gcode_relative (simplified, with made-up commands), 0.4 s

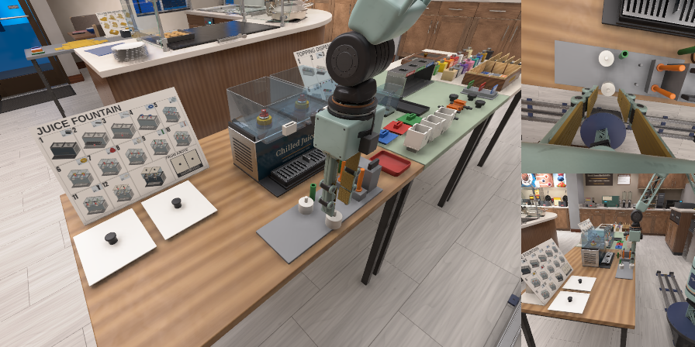R 589 -232 95, 0 0 -100, -42 -91 0, 52. Base. Camera 518 269 558, 39 -69 -61, -89 -45 -6

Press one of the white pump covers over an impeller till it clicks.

G91 G1 X0.1 Y0.2 Z-23.5
